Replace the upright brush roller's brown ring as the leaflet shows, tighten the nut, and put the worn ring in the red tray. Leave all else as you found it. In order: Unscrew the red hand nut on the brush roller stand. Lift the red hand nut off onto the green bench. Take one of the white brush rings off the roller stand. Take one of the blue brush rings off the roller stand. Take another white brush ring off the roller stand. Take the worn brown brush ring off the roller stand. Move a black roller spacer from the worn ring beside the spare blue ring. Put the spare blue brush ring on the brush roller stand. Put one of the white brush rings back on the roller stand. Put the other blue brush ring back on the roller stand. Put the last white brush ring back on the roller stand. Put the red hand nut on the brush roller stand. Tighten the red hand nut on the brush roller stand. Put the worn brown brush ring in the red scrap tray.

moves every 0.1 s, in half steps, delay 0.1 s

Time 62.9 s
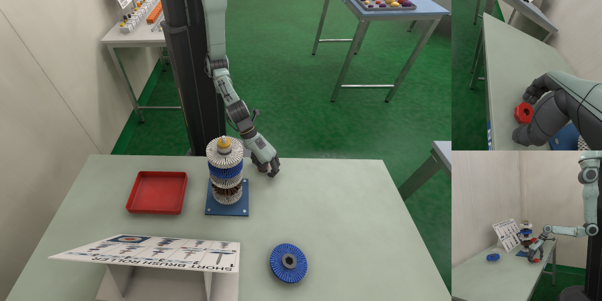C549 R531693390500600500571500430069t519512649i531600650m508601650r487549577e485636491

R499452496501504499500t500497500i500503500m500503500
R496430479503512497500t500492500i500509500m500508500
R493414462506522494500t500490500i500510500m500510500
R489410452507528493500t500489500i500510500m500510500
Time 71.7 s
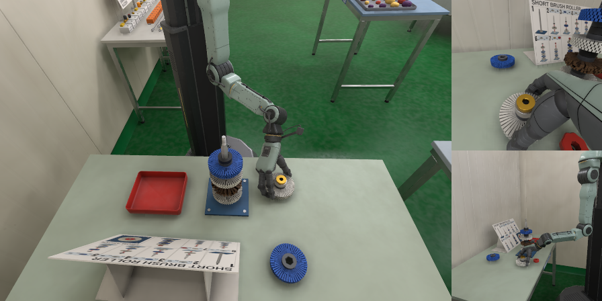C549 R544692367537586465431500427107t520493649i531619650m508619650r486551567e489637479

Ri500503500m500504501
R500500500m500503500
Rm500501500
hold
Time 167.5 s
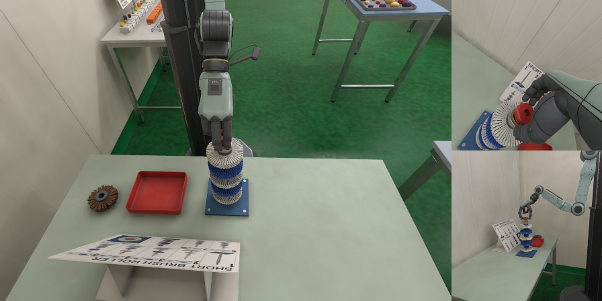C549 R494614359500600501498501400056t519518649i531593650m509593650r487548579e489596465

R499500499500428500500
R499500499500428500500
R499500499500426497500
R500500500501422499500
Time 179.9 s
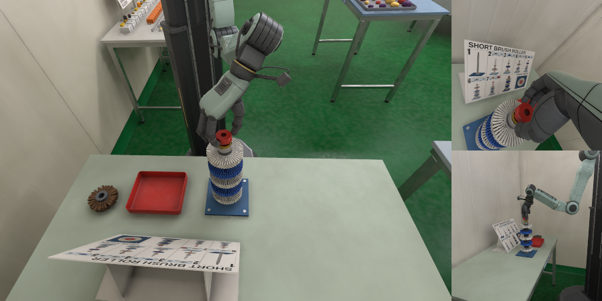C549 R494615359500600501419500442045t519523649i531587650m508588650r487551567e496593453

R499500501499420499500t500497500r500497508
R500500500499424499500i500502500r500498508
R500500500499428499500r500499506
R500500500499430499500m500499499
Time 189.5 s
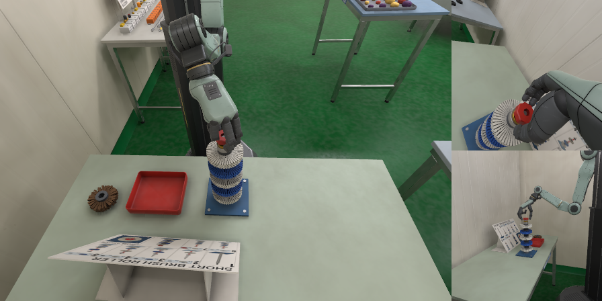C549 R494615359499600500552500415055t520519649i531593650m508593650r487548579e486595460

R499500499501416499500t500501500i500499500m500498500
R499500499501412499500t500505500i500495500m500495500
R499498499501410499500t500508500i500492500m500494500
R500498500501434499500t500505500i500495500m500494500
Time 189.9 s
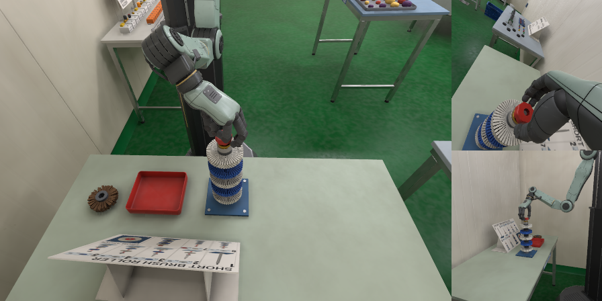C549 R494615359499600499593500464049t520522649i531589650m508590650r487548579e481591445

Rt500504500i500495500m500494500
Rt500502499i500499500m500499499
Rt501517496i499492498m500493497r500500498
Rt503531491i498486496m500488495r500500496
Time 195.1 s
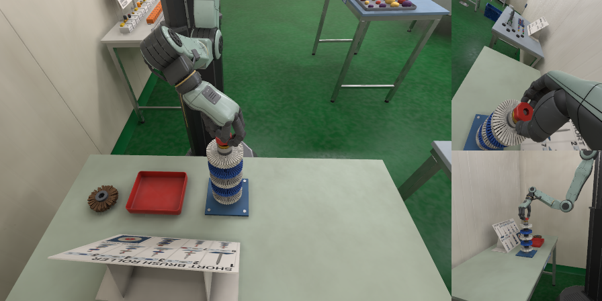C549 R494615359500600501585500448037t519527648i531584650m507583649r486549575e481590445

R501500501500584500500t503525494i498487497m500489497r500501497
R501500501500578500500t504522495i498489497m500491497r500501497
R501500501499574501500t503518496i499491498m500493498r500501497
R501500501499570501500t503516497i499492498m500494498r500501497
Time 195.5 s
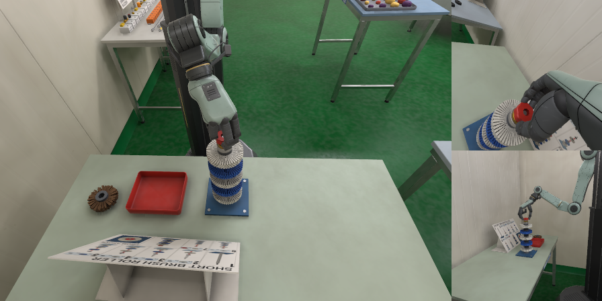C549 R494615359501600501539501408038t518527648i531584650m508583649r486550571e485595460

R501500501499568501500
R501500501499568501500m500493498r500501498
R503500500500570500500t503518496i499490498m500492498r500501499
R501500499501570501500
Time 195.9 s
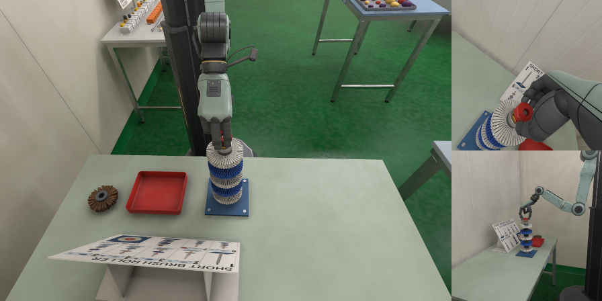C549 R494615359501600500487500401038t519527648i531585650m508584649r486551568e489596466

R501500499501570501500r500501500
R503500500500574500500i498490498
R503500500501576501500
R501500499501580501500t501508499i499495499m500496499
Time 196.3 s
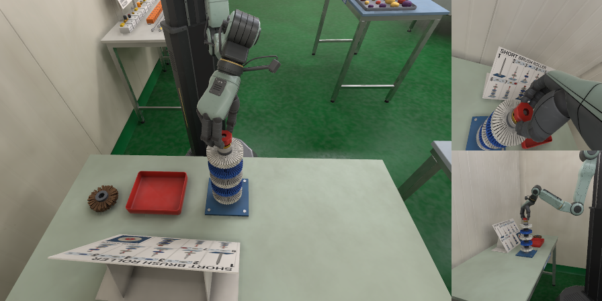C549 R494615359501600500436500423038t519527648i531585650m508584649r486552567e492595462

R501500499501586501500t500499500i501500500m500499500
R503500500501572501500m500501500
R503500500501536501500i500501500
R500500500503492500500t501500500m500501500
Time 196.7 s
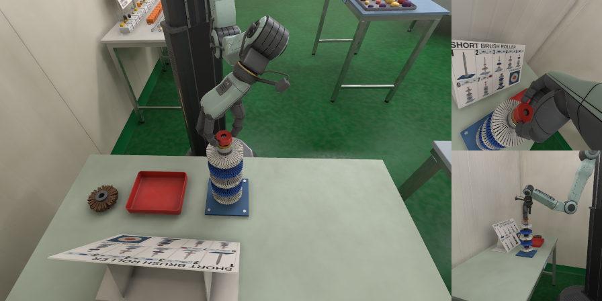C549 R494615358500600499406500467042t518525649i532586650m508586650r486552567e498592450

R499500501503448500500t501499500i500502500m500501500
R500500503500422500500t500495500i500505500m500505500r500499501
R500500503499418499500t500493500i500507500m500508500r500498505
R500500500499422499500t501495500i499505500r500497508
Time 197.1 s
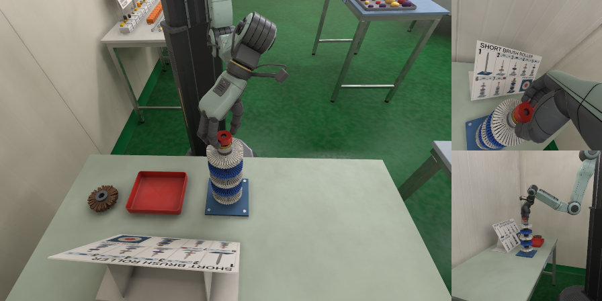C549 R494615359500600501427500432048t519522649i532590650m508589650r486551568e495594456

R499500499499424499500t501498500m500503500r500497508
R500500500499426499500r500499506
R500500500497430500500m500499500r500500504
R499500501499432499500
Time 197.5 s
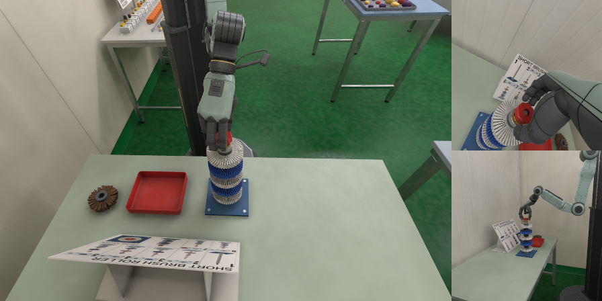C549 R494615359500600501476501403056t519518649i531593650m508594650r486548578e490596465

R499500501500432500500t500501500
R499498499500432500500
R500500497500430497500
R500500500500428497500
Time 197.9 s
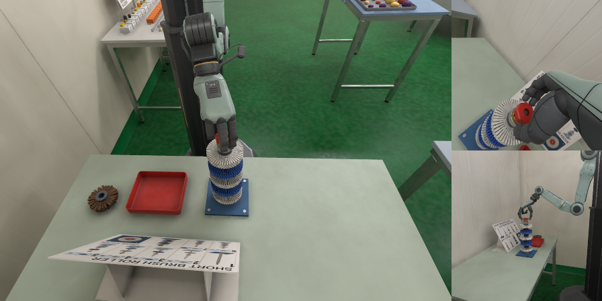C549 R494615359499600500528500404055t520519649i531593650m508593650r486548579e487596464

R500500500500426500500
R500500500500420500500
R499500499501416499500t500501500i500499500m500499500
R499500499501412499500t500505500i500495500m500495500
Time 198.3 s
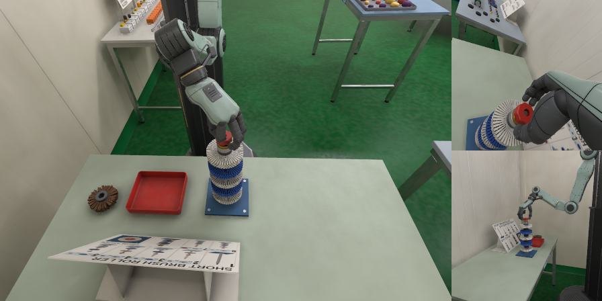C549 R494615359499600499577500436055t520519649i531593650m508593650r486548579e483593454

R499500499503412500500t500508500i500492500m500492500
R500498500503438500500t500505500i500495500m500495500
Rt500504500i500495500m500495500
R501498501501496499500t500506499i500497499m500497499
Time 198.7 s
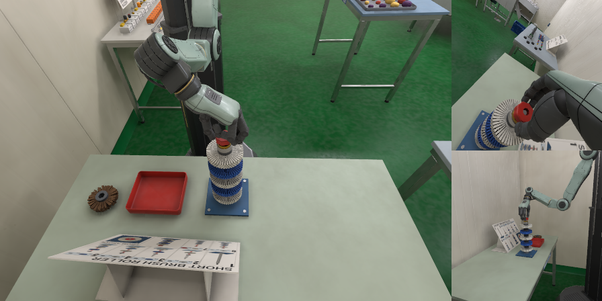C549 R494615358500600499599500484043t520524649i531586650m508586650r486548579e479588438

Rt501521495i499490498m500491497r500500497
R501500501500502500500t503534490i498485496m500486495r500500496
R501500501501532501500i498485496
R501500501501572501500i498484496m499485495r500500497
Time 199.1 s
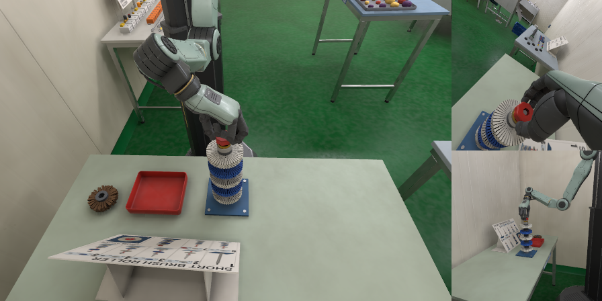C549 R494615358500600500598500480038t519527648i531584650m508584649r486548576e479587438

R501498501500588500500t503529492m499486496r500500497
R503500503500588500500t503527493i499486497m500488496r500501497
R501500501499584501500t504524494i499488498m500489497r500501497
R501500501499578501500t504522495i499489498m500490497r500501497
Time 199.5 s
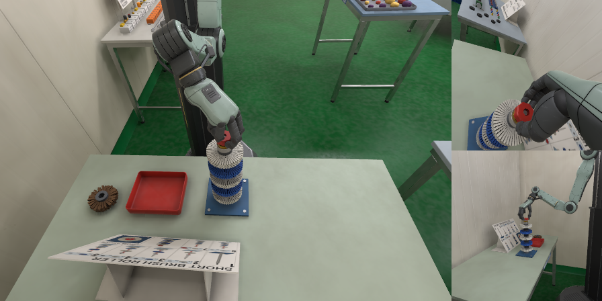C549 R494615359500600501566501425038t518527648i531584650m508584649r486549572e483593453

R501500501499576501500t504519496i499491498m500492498r500501497
R501500501499572501500t503517497m500493498r500501497
R501500501500570500500t503516497i499492498r500501498
R501500501500568500500t503515497m500493498r500502498
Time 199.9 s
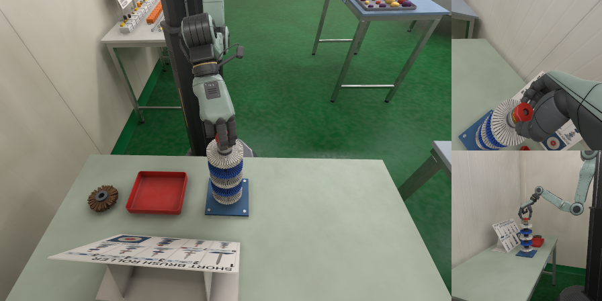C549 R494615359500600500516500401038t519526649i531584650m508584650r486550568e487596464

R501500501499568501500r500501499
R503500500499570501500
R503500500501572501500t503517497
R503500500501574501500
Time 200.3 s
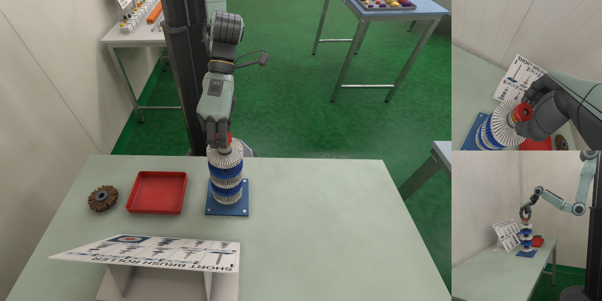C549 R494615359500600500463500407039t519526649i531585650m508584650r486552567e490596466

R503500500500576500500t503518496i499491498m499492497
R503500500500578500500t502510498i499495499m500496499
R501500499501584501500t500501500i500499500m500499500
R501500499501578501500t500499500i500501500m501500500
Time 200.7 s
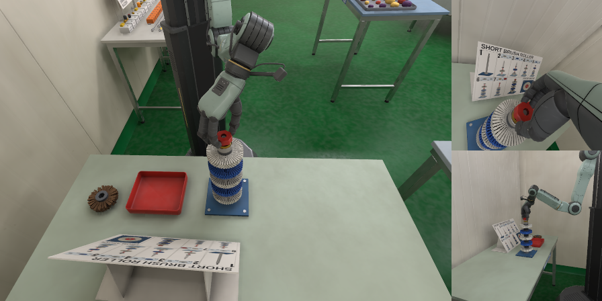C549 R494616359501600499418500443039t520526649i531585650m508584650r486552567e494594457

R501500499501544501500m500501500
R501500499503502500500t501500500i500501500m500501500
R500498500503456500500t501499500i500501500m500501500
R500498503500424500500t501496500i500505500m500504500
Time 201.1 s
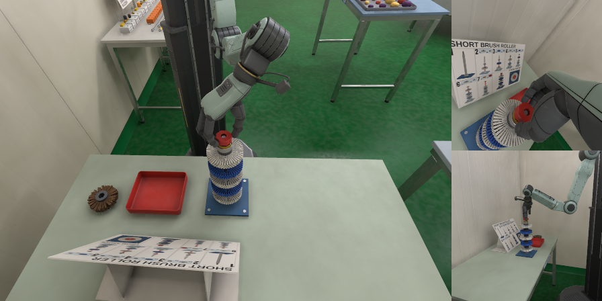C549 R494616358500600500408500461043t519524649i531586650m508586650r486552567e498592449

R500500503500418500500t500493500i500507500m500508500r500498505
R499500501499422499500t500495500m500508500r500499506
R500500500499426499500t500498500m500503500r500499506
R500500500499428499500r500499506
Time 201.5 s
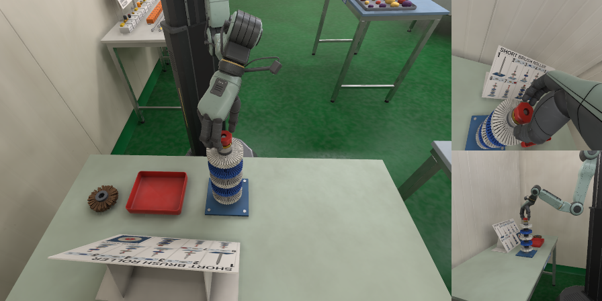C549 R494615359500600501447501415056t519518649i531593650m508594650r486550572e492595461

R500500500499430499500r500499506
R499500501499432499500r500499505
R499500501499432499500
R499498499499432499500
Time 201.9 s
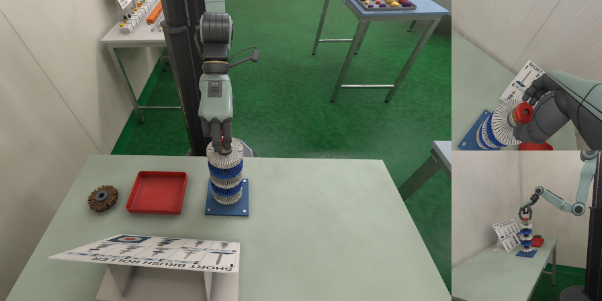C549 R494616359500600501498501400056t520519649i531593650m508594650r486549579e489596466

R499500499499432499500
R499500499500430500500
R500500500501428499500
R500500500501422499500
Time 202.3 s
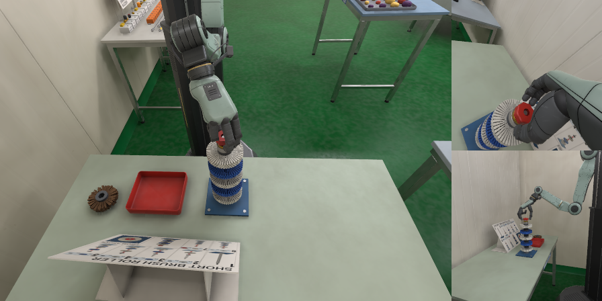C549 R494615359499600500550500413056t520519649i531593650m508594650r486549580e486595461

R500500500501418499500t500501500m500499500
R499500499501414499500t500504500i500496500m500496500
R499500499501408499500t500508500i500493500m500492500
R500498500501428499500t500510500m500495500
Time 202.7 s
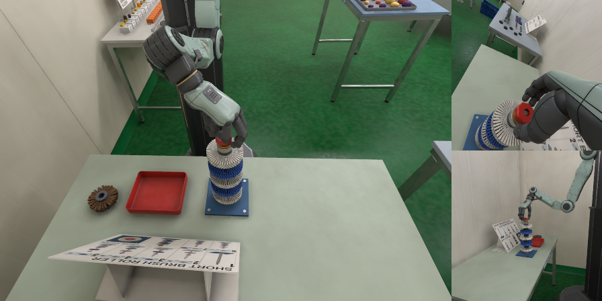C549 R494616359500600499592500461051t520521649i531591650m508591650r486549580e481591447

R500498500503466500500t500504500i500495500m500495500
R501498501t499500500i500498500m500499500
Rt500509498i499496499m500495498r500500499
R501500501500500500500t502523494i499490497m500490496r500500496
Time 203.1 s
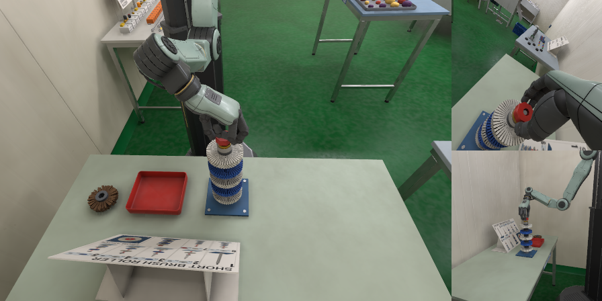C549 R494615359500600500599500484042t519524649i531586650m508586650r486549580e479587438

Rt504533490i498486496m499486495
Rt503531491r500500496
R503498500500522500500i498486497m499486496r500500497
R503498500500560500500t503529492r500500497
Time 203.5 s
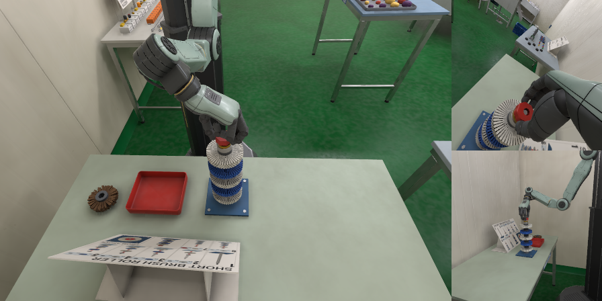C549 R494616359500600500598500482038t520527648i530585649m508584649r486549575e479587438

R503498500500586500500t503528492i499487497m500488496r500501497
R501500501500590500500t502526494i499489498m500489497r500501497
R501500501499586501500t502523494i499490498m500490497r500501497
R503500500499580501500t502522495m500491497r500501497
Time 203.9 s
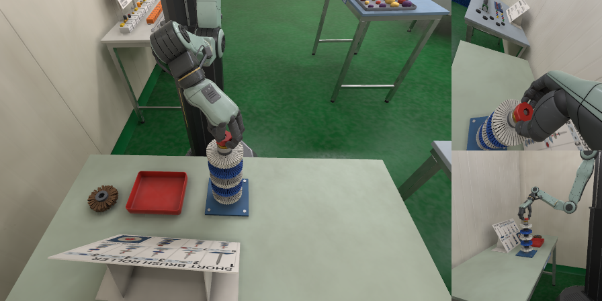C549 R494616359500600501570500429038t519527649i531584650m508584649r486550571e483593452

R503500500499576501500t502520495i499491498r500501497
R500500500500574500500t503519496i499492499m500492498r500501498
R500500500500572500500t503518496r500501499
R500500500499570501500
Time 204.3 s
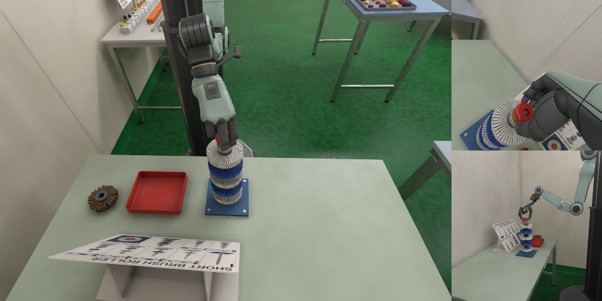C549 R494616359501600501520501402039t519527649i531585650m508584649r486551568e487596463

R501500501499568501500i499492498m500492498
R501500499500568500500t502517496
R501500499501568501500
R500500500501572501500
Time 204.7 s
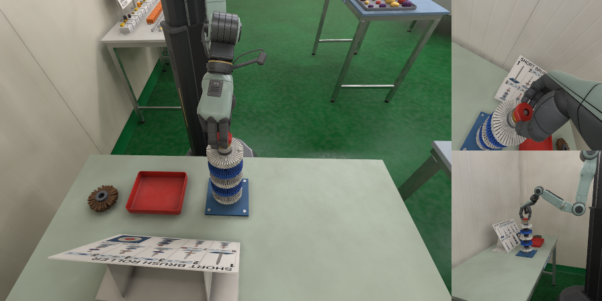C549 R494616359501600500468500405039t519526649i531584650m508584650r486551567e490596466

R500500500500574500500t502519496
R501500499501576501500t502515497i499493499m500493498
R500500500501584501500t501505499i500498499m500498499
R500500500501586501500t500499500i500501500m500501500
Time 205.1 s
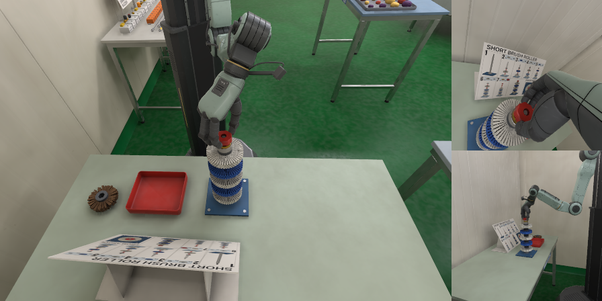C549 R494616359500600500422500438039t519526649i531585650m508584650r486551567e494594458

R501500499501560501500
R501498499501520501500t500499500i500501500
R500498503501474499500i500501500m500501500
R500498503501434499500t500497500i500503500m500502500
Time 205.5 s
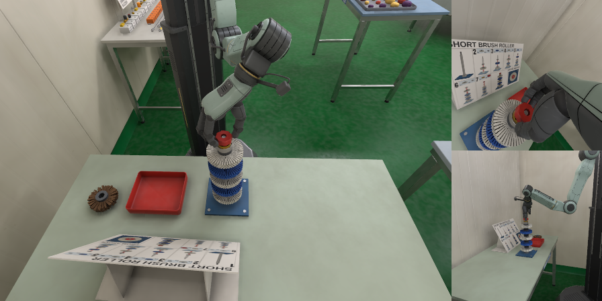C549 R494616358500600500407500464043t519524649i531586650m508587650r486551567e498591449

R499500501500418500500t500494500i500506500m500507500r500499503
R499500501500420500500i500506500r500499506
R500500500499422499500r500499506
R500500500499426499500m500501500r500499507
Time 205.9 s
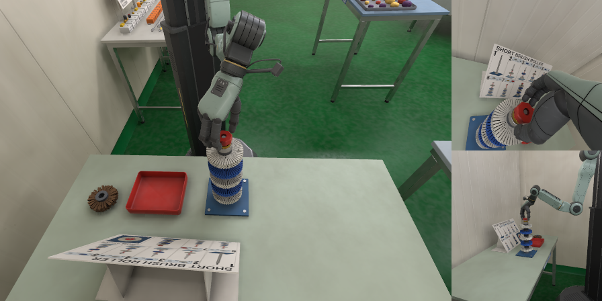C549 R494616359500600501442501418055t519519649i531592650m508593650r486550572e493595460

R499500501497430500500r500499506
R499498501499432499500r500499505
R500498500499434499500t500501500
R499500499499434499500r500499501
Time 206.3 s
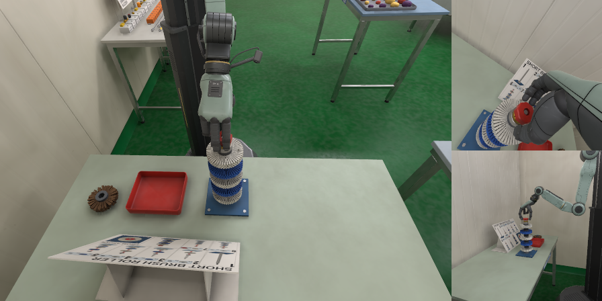C549 R494616359499600501493501400056t519518649i531593650m508594650r487549579e489596466

R499500499499432499500
R499500499500430497500
R500500500501428499500
R500500500500424500500
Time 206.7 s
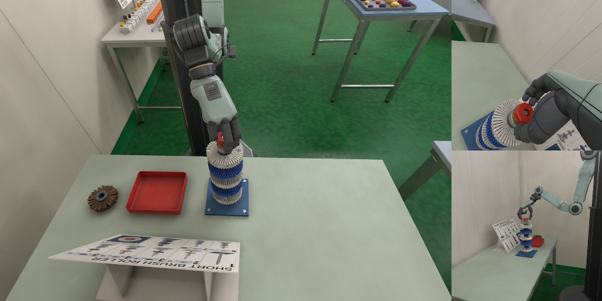C549 R494616359500600500545500410055t519519649i531593650m508594650r487548580e486595462

R499500499501420499500
R499500499501414499500t500502500i500498500m500497500
R499498499501410499500t500506500i500494500m500494500
R500498500501418499500t500509500i500491500m500491500
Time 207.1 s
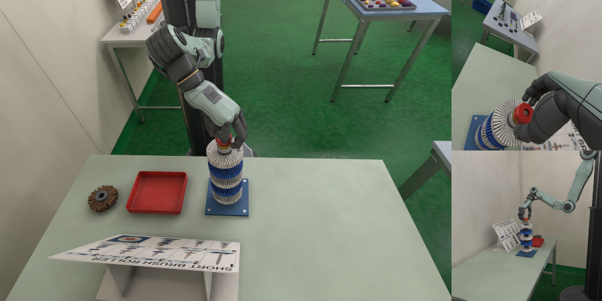C549 R494616359499600499589500455053t519520649i531592650m508592650r487548580e482592448

R500498500501450499500t500504500i500496500m500495500
Rt500498500i500496500m500495500
Rt500508499i499497500m500496499r500500499
Rt502523495i499490498m499490496r500500497
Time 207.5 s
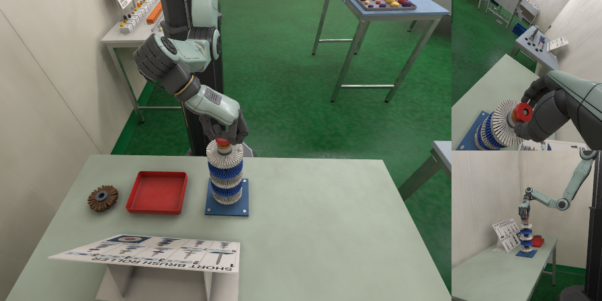C549 R494616358500600499599499484042t520523649i531585650m508585650r487548580e479587438

R500500500501510501500t503537489i498485496m499485494r500500496
R500500500501544501500t503535489r500500496
R501500501500578500500t503531491m500485495r500500497
R501500501500590500500t503529492m500486495r500500497
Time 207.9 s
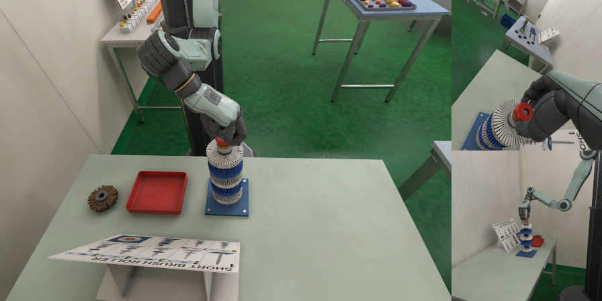C549 R494616359500600501592500462038t519527648i531583650m508584649r487548575e480589441

R501500501499588501500t503525493i499489497m500487496r500501497
R500500500499582501500t504522495i499490498m499488497r500501497
R500500500499576501500t504520495i499492498m499490497r500501497
R500500500499574501500t505518496i499493499r500501497
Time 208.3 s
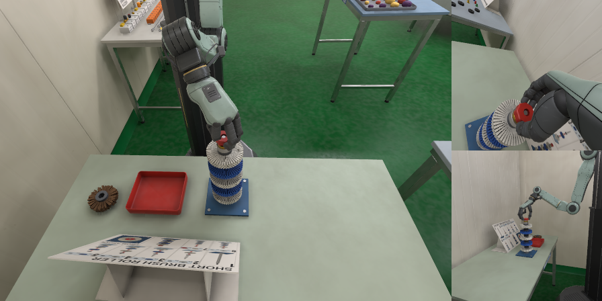C549 R494616359500600501551501414038t518526648i531583649m508585650r487549571e485594457

R500500500499572501500t505517497m500490497r500501497
R500500500500570500500r500501498
R500500500500570500500r500502499
R500500500499568501500t506516497i498494498m499491497
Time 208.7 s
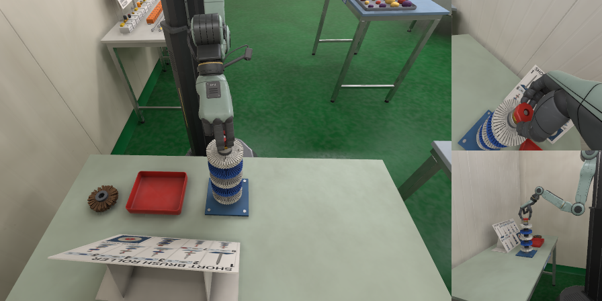C549 R494616359501600500499500400038t517527648i532583650m508585650r486551568e488596466

R500500500500568503500t507515497
R500500500501570501500t508514498i498494499m499492498
R500500500500574500500t508515497i498493499
R499500501500576500500t508516497m500491498
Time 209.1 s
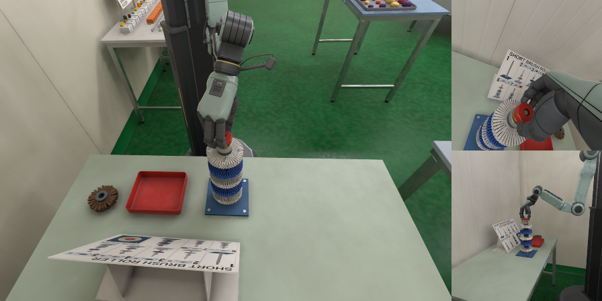C549 R494616359500600500449500414038t516527648i532584650m508584650r486552568e491596464

R503500500500580500500t504508499i499496499m500496499
R506500497501586501500t501500500i500499499m500502500
R506500494503572500500t503499500i500499499m500503500
R504500496503536500500t502499500i501500500m500502500
